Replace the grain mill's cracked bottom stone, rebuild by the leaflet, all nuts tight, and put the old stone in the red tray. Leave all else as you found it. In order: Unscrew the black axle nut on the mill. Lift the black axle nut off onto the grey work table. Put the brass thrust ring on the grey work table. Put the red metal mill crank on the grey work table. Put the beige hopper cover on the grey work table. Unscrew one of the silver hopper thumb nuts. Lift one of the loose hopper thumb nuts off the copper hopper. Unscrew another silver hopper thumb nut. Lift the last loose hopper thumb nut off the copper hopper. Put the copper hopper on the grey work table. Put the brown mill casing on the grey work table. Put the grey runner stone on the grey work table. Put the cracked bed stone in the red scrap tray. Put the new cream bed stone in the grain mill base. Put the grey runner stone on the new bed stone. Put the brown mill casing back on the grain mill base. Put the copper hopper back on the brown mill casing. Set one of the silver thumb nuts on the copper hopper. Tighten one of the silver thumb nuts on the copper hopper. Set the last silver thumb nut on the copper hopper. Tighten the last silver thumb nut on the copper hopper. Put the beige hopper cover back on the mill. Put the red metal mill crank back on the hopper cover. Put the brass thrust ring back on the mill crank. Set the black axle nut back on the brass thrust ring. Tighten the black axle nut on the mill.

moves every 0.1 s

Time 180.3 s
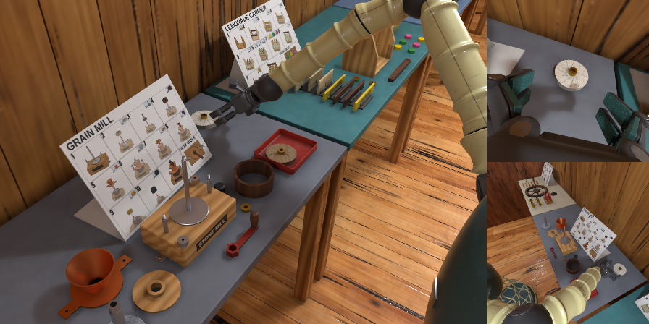C539 R481703568436565541554500584112e609591522

R469510525501500500500e462514494
R476509518e472514497
R488505510e487510501
R497501504500500501500e499505503
hold
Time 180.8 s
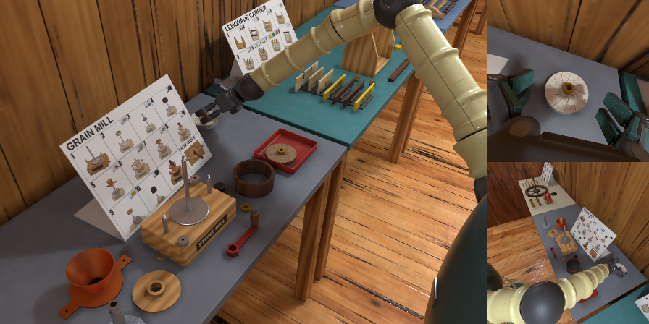C539 R470707576436565541554500584112e596596520

hold
hold
hold
hold
hold
hold
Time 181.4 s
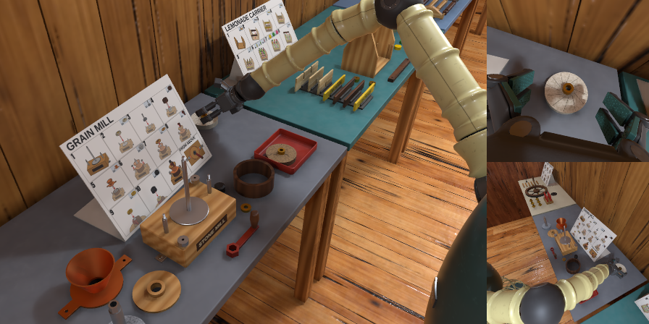C539 R470707576436564541554500584112e596596520

R494507506
R487515512
R483520514
R484518511
R488513508
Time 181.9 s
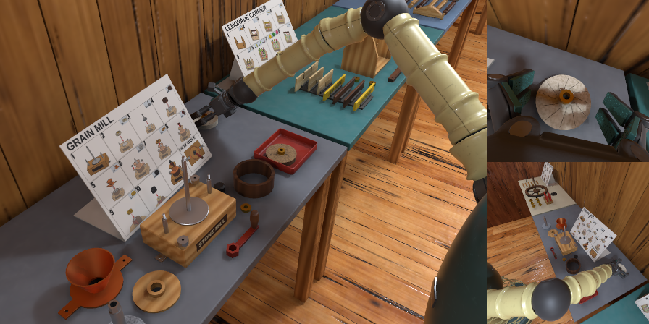C539 R464715581436565541554500584112e588604521

R492509506
R496506503
hold
hold
hold
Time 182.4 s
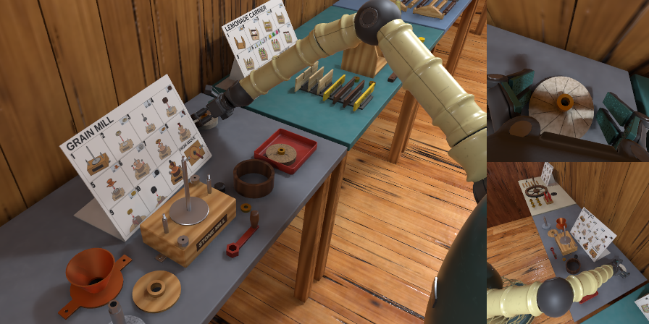C539 R462718583436564541554500584112e586607521

hold
R500500499500500500460
R500499499500500500460
R500499499500500500460
R500499500501500500460
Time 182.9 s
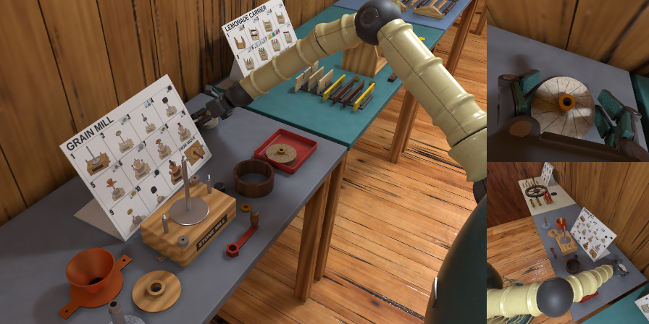C539 R462717583435564541554501584098e586607522

R500499500501500500490
R500500500500500500490
R500499500500500500490
hold
hold
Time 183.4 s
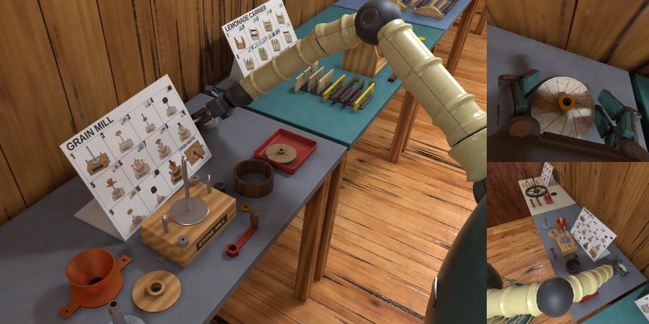C539 R462718583435564541554501584098e586607522

hold
hold
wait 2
R500499498
hold
hold
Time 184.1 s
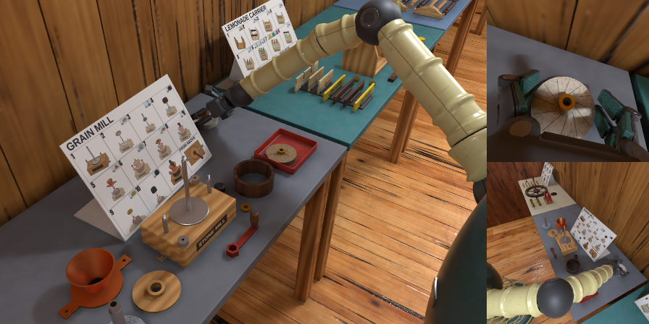C539 R462718583435564541554501584098e587607522

hold
hold
Re505503504
Re511508510
Re514511513
Re515513514
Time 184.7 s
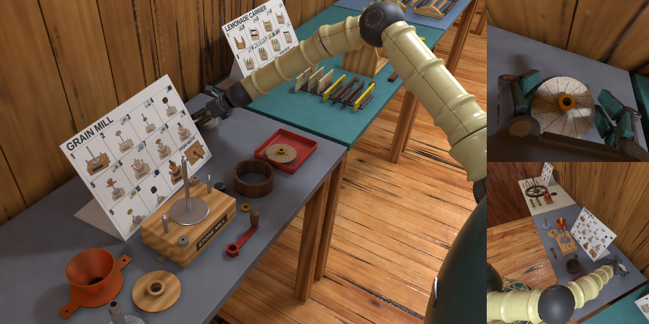C539 R462717583435564541554500584098e590610525

Re516514514
Re518516515
R500499500e518519516
Re519521516
Re519523516
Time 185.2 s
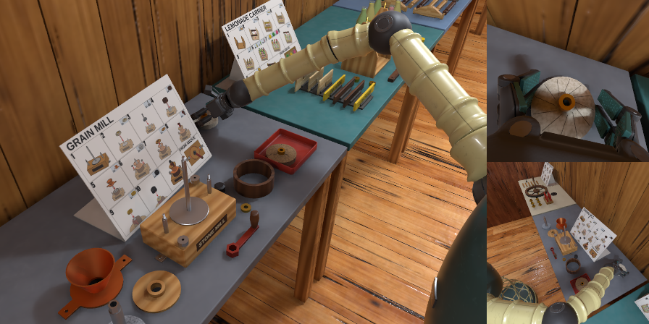C539 R461718583435564541554501584098e599619533

R500498500e517522514
R501484499e511502505
R500466496501499500500e508482497
R499451488e509472493
R499446479500499500500
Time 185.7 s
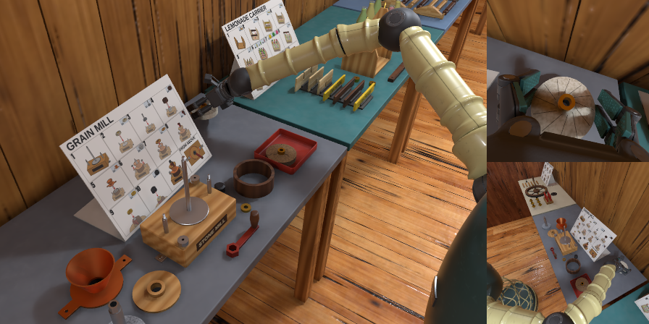C539 R462703580435564541553500585098e606618535

R499448472500498500500
R499452468
R500457464499499500500
R500461460499498500500e510478493
R499464455e508480492
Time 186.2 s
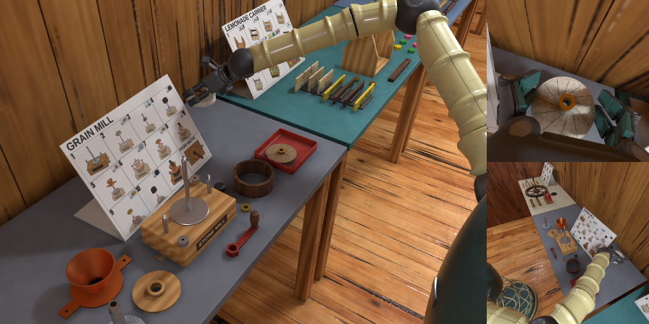C539 R462680562434564539551500586098e613604531

R499466452500499500500e505479490
R500469451500498500500e504479489
R500471450e502479488
R500473449500498500500e500480488
R499475448e498480487
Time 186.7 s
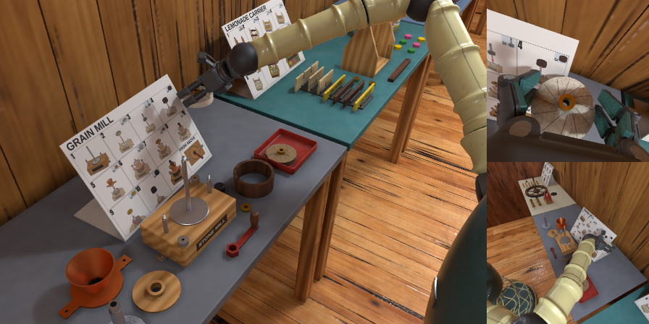C539 R462665535433564537548500588098e615593526

R499477447500498499500e496480485
R500479446e495480484
R500480446500498500500
R500482446e494486488
R500483446499498500500e492490489
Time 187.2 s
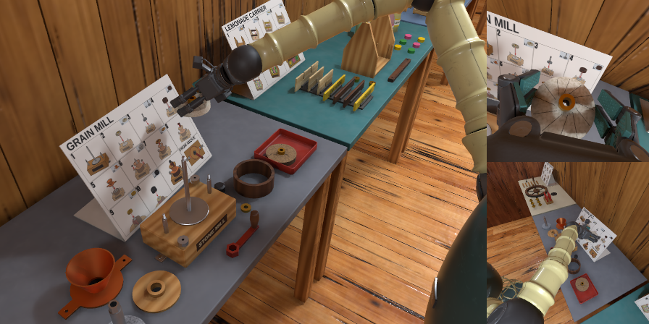C539 R462656507432564536546500589098e613584518

R500485446e491487486
R500486445500498500500e488483481
R500486445e487482479
R500488444500498500500
R500490445
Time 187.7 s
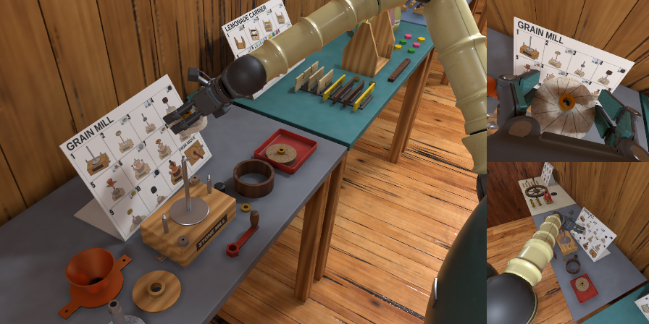C539 R462649477431564533543500590098e606575508

R500493445500498500500e484485476
R500494445500498500500e483487477
R500500452
R500504462499499500500
R501505477
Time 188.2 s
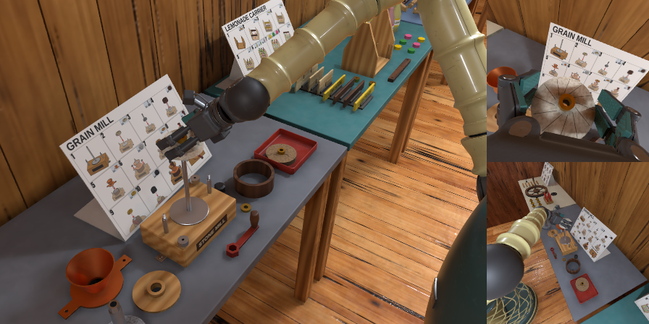C539 R462649452430564532541500591098e597568495

R501502492500499500500
hold
hold
hold
hold
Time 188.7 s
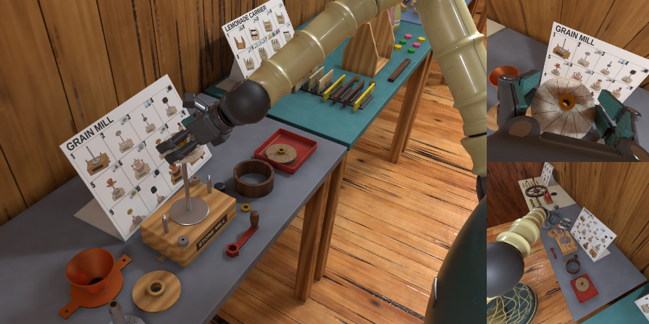C539 R462650452430564531541500591098e596567494

hold
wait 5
R500507499
R500515498
R499514498502500499500
R499508497505500497500e491500493
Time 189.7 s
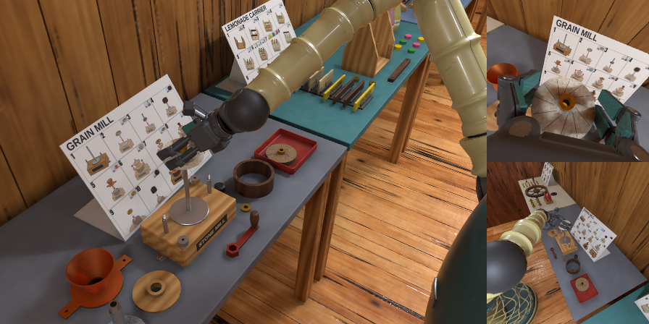C539 R462655451430564532541499591098e594568494

R500503496507500496500e490496487
R499502495508500496500e489493483
R500502498506500497500
R501504500503500499500
R502503502497500502500
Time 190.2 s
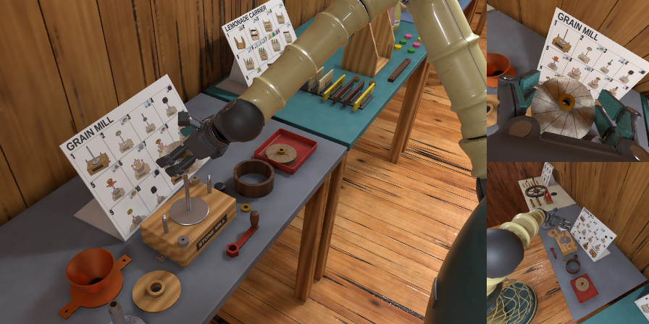C539 R462657450434564539541487590098e589566488

R502502503493500503500
R502501502491500504500
R501501501492500503500
R501501500496500502500
hold
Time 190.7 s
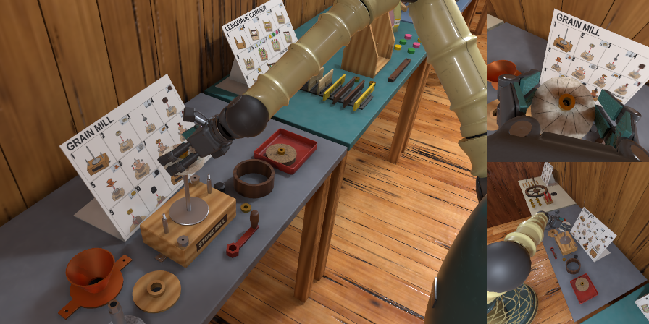C539 R462659452430565531541500591098e592570495

hold
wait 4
R500499500
hold
hold
R501510499
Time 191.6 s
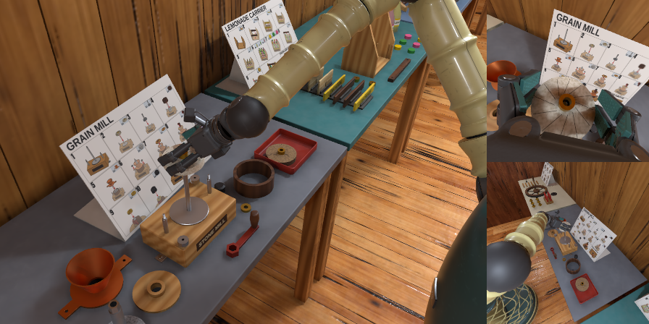C539 R462659452430564531541500591098e592570495

R501521499
R500529500
R501532500e485515506
R501536499
R500540500
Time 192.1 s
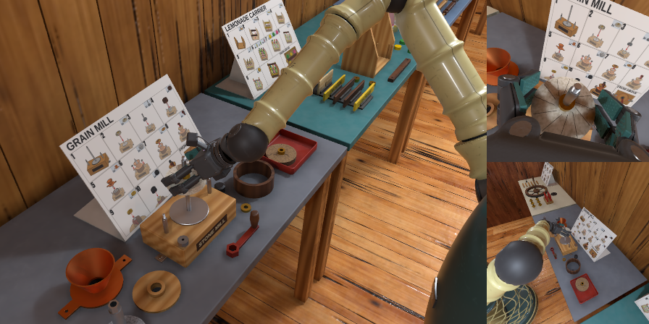C539 R462677452430564531541500591098e585576497

R501542499
R501540499
R501537500
R501532500
R501522499
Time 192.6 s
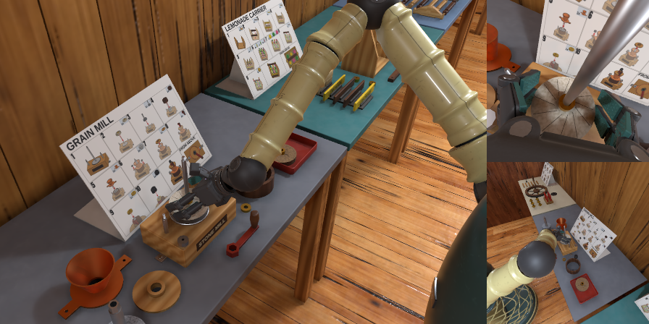C539 R462698452430564531541500591098e574587498

R501512499
R501505500
hold
hold
R500501500500500500514
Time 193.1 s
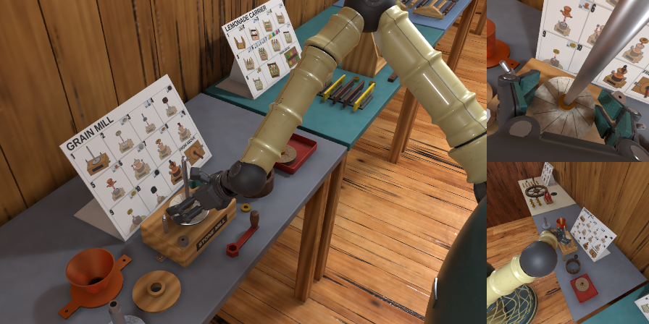C539 R462700451430564531541500591098e572589499

hold
hold
hold
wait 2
R504495498
R511487494
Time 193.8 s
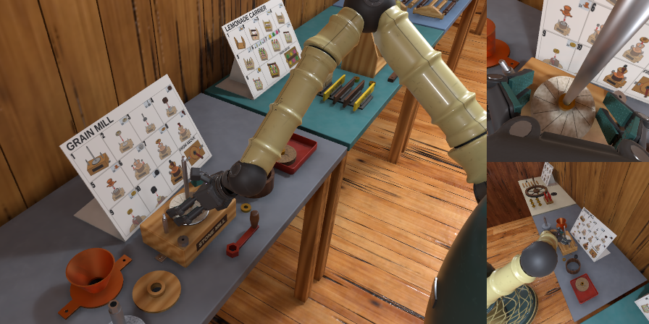C539 R463699451430564531541500591112e573589499

R516482492
R516482492
R510487495
R504495498
hold
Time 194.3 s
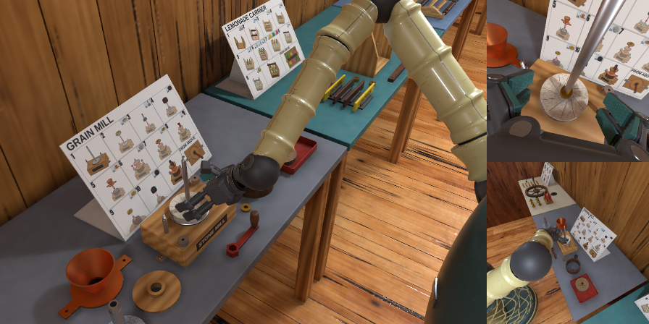C539 R469692449430564531541500591112e578583499

hold
R512486494499499498460e513491501
R524471488499498495460e527479500
R530461485499498494460
R529457485498498494460
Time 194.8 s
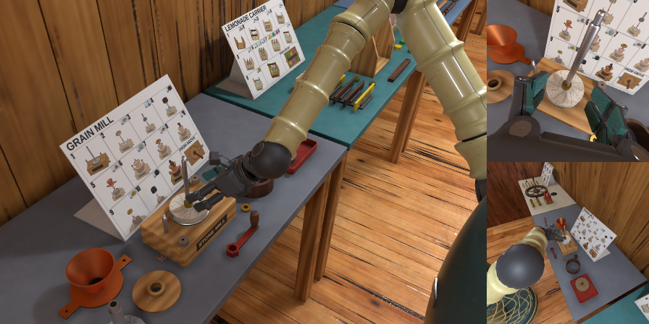C539 R478682445433568529539499592069e588576498

R525454485498497493471
R522452485498497493500e537475495
R520450483498498493500e533480495
R517450482498498493500e529484495
R513450481499497493500e523487495
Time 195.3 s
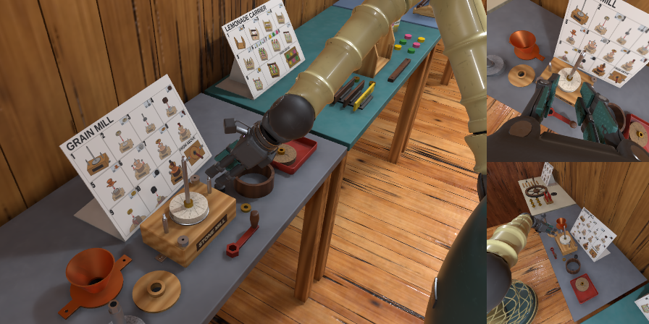C539 R490656436440577524535498594040e607563495

R510450479499497493500e516489494
R506450477498498493500e509490491
R501450474498498493500e503490488
R496452472498497493500e495491484
R492454470498497493500e489492482
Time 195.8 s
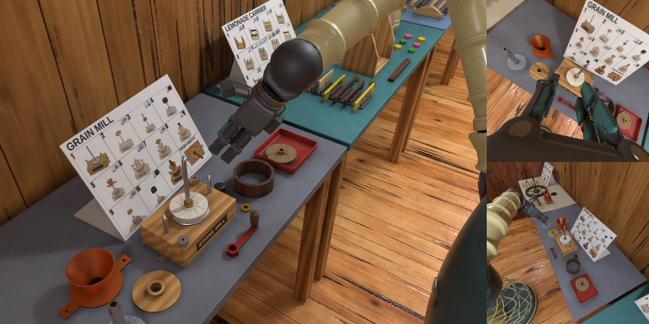C539 R492629423449584518530497595040e611558490

R487457468499497493500e481492477
R481461466499498494500e475493474
R475467464498498494500
R470474463498497494500
R465481463498497494500e459501465
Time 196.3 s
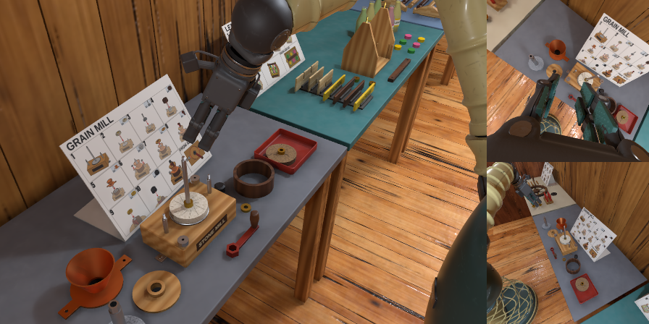C539 R481610405460590514525496597040e597554475

R462490462498498494500e454506464
R459501464499498494500e452510464
R458509465499497494500e452515464
R460519468498497494500e454519467
R462528471498498495500e456522471
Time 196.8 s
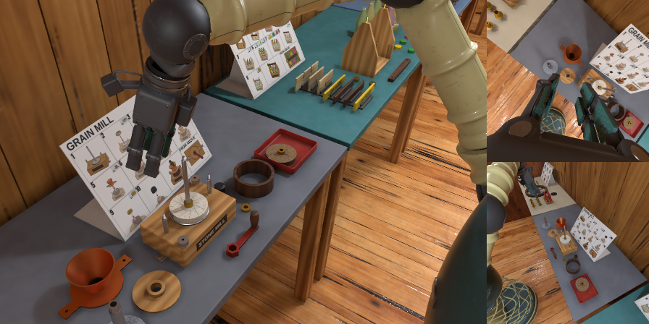C539 R460611385471595509519496598040e571561455

R465535475498498495500e459525475
R469541479499497495500e462527479
R473546482499497495500e465528483
R477548485498498495500e468528486
R481551488498498494500e471529490
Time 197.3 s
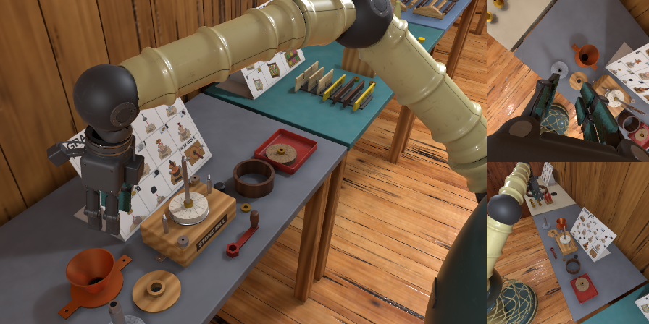C539 R444633374482598505515497599040e551575444

R485552490498497494500e473530493
R488554492498497494500e476530496
R491554494498498494500e478530497
R494554495499498495500e479530499
R495553497499497495500
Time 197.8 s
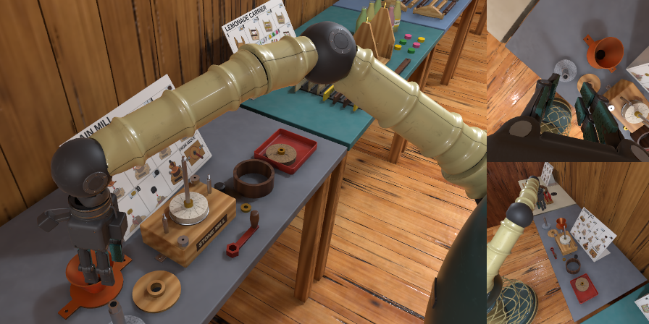C539 R438659370493600502510499599040e538592441

R497547498498498495500
R499536499499499496500
R501520499499499498500
hold
hold
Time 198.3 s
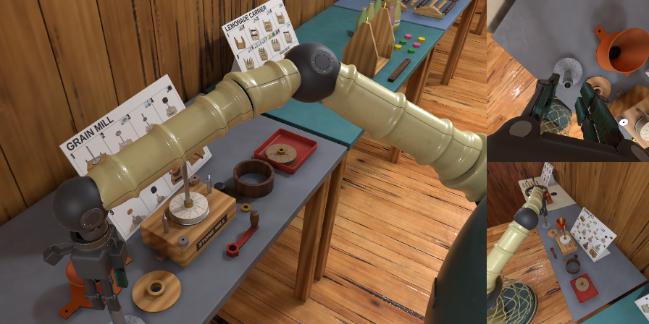C539 R437678369500600500507500600040e533601441

hold
hold
hold
hold
R499513500e496508501
R498528499e493514501
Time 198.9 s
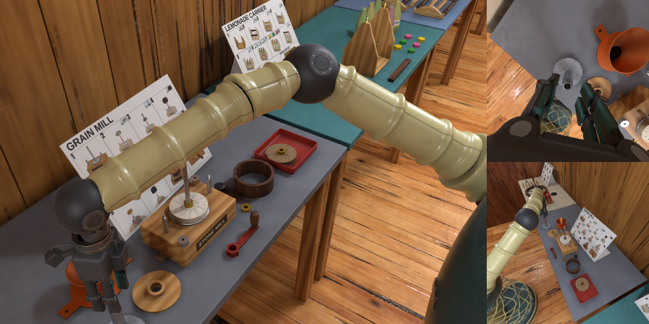C539 R437682369500600500507500600040e532602441

R498534499e492515500
R500531499e493513501
R501525500e495511502
R501520500e495509500
R500511500e498505501
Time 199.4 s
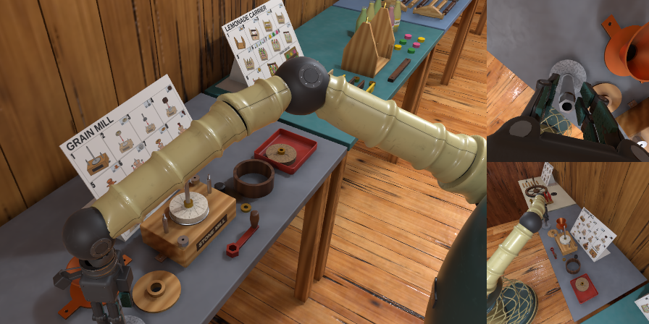C539 R437696369500600500507500600040e529608441

R500503500
R501499500
hold
R500500500501500500460
hold
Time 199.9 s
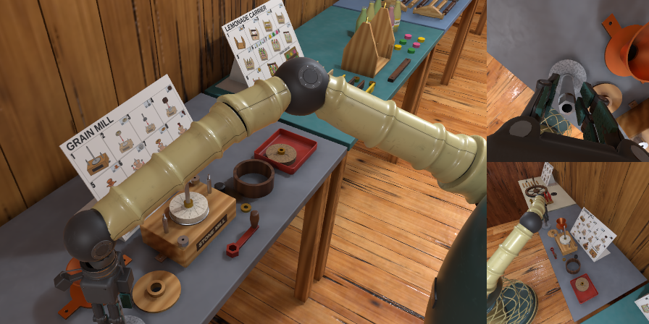C539 R437696369500600500507500600035e529609441

R500499499500500500500
hold
hold
hold
R502484506
R504467513
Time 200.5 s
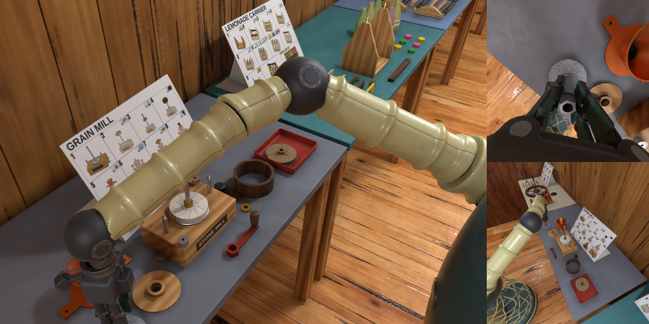C539 R437695370500600500507500600021e529607442

R507455522e515478519
R511452528e518478525
R511454532
R511456533
R513457534
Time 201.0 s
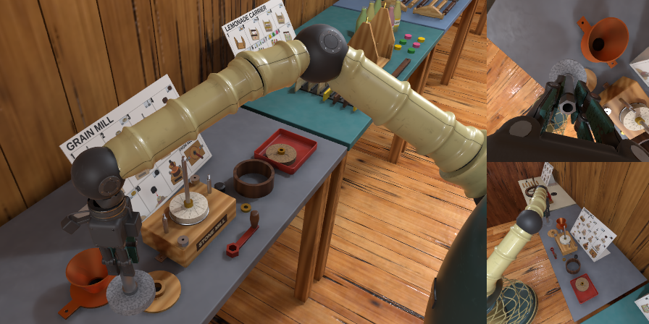C539 R442672385500600500507500600021e539595454

R513458535e521482527
R513459536
R512460536
R513459536e523485523
R514460536e522488524
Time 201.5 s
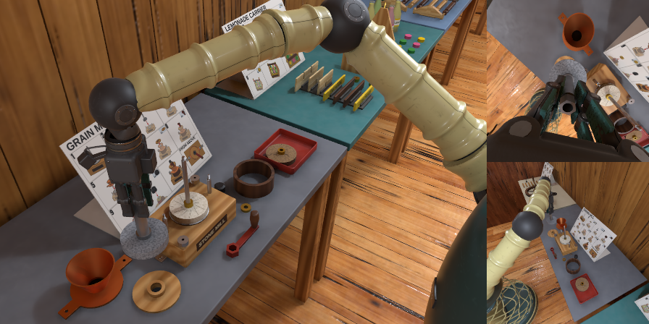C539 R448653402500600500507500600021e551586467

R513461537
R513462538
R514463539
R514466539e522493522
R513473537
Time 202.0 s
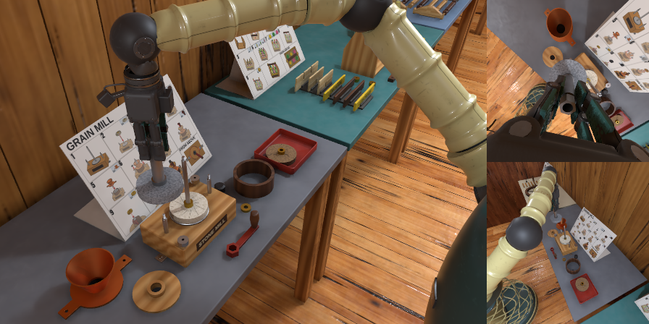C539 R456632425500600500507500600021e564580479

R511483531
R506491517
R502495504
R500497498
hold
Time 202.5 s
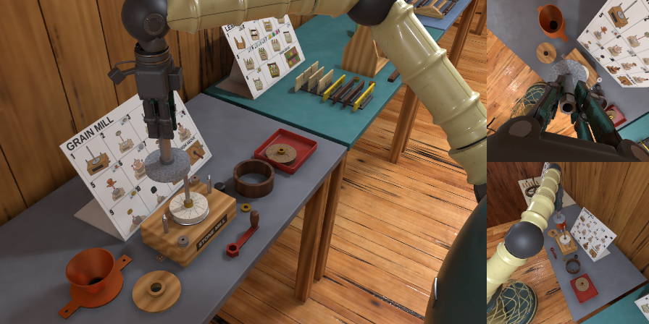C539 R458628433500600500507500600021e568579483

hold
hold
hold
hold
hold
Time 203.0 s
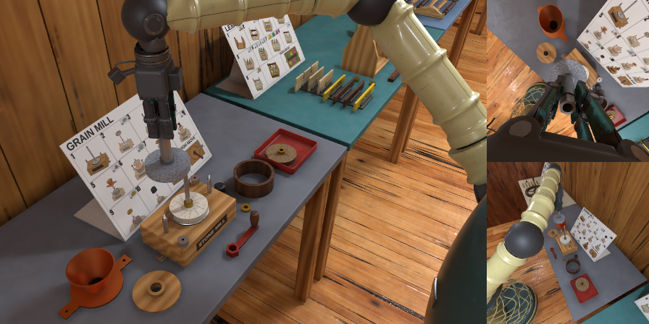C539 R459628434500600500507500600021e568579484

hold
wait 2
R506499513500496500500
R511500527500492500500e512507522
R514501535499491500500
R513503533499491500500
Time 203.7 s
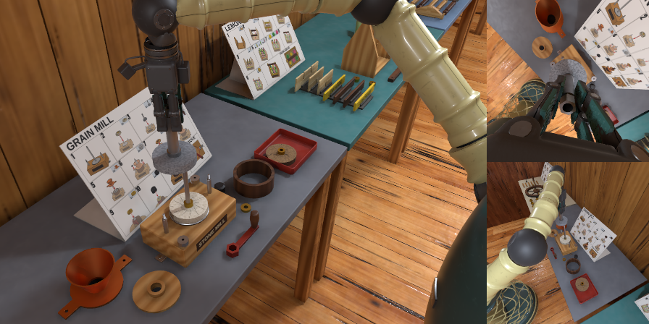C539 R462629443500600500498500600021e573581491

R509510522500493500500
R505515510501496500500
R503516503e500507507
R501511499502500500500e498505503
R501506494505500500500e497497494
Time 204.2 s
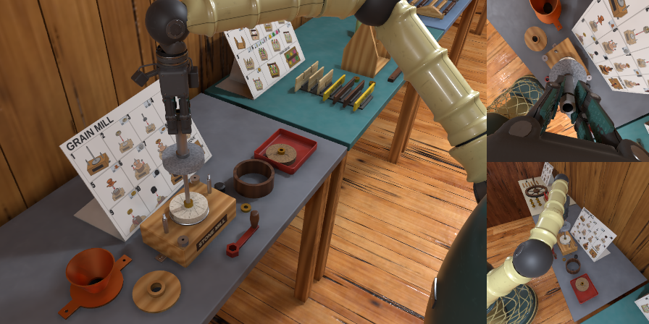C539 R465637450500600501491499600021e576585497

R501501489509500501500
R502500488510500501500
R502501491508500500500
R501502498503500500500
R500501504498500500500
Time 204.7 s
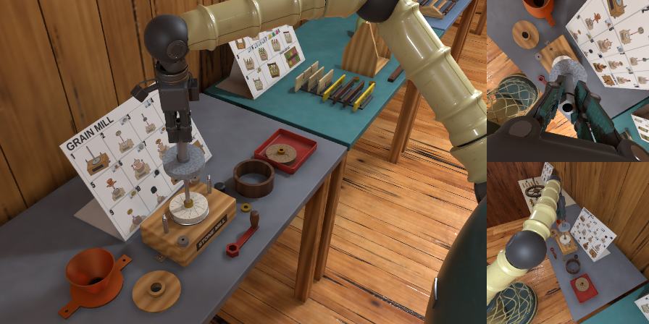C539 R465639446499599515491485598021e574580491

R500499507494500499500
R500498507493500499500
R500500507492500500500
R500500506493500500500
R500499503496500499500
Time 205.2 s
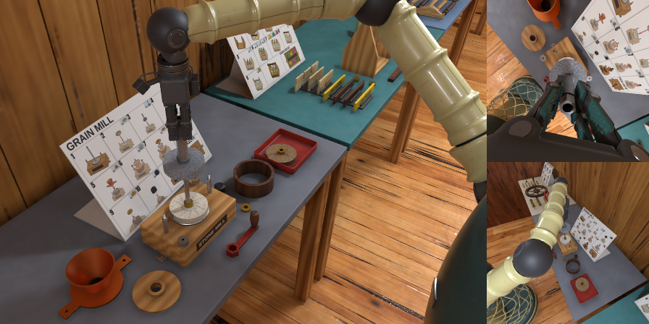C539 R465640450500600501491499600021e576585498

R500498500499500500500
hold
hold
hold
hold
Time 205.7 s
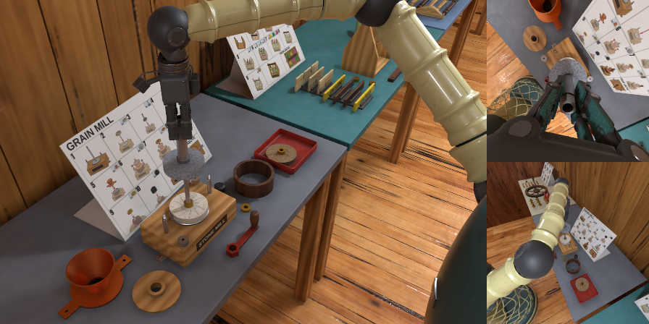C539 R465640450500600500491500600021e576585498

R501508499e498506504
R501519499
R500529500
R500532500
R501536499e495514508
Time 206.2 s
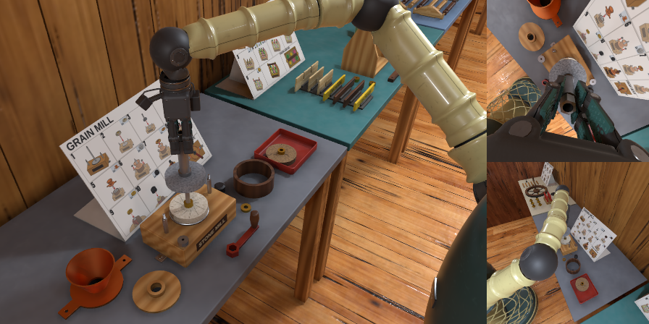C539 R465653450500600500491500600021e574589501

R501538499e494516508
R501537499e494514506
R501531499e494511504
R501521499
R501511499
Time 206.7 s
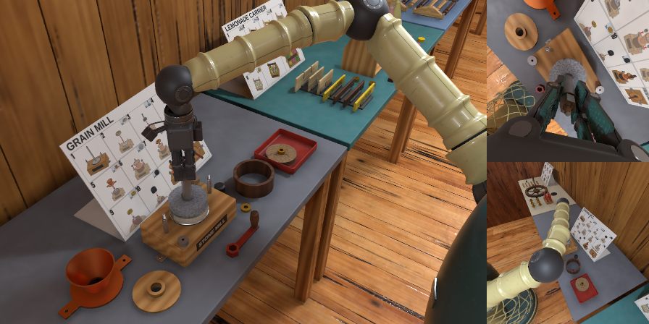C539 R465671450500600500491500600021e572596504

R501504499
hold
hold
R501501499500500499519
hold
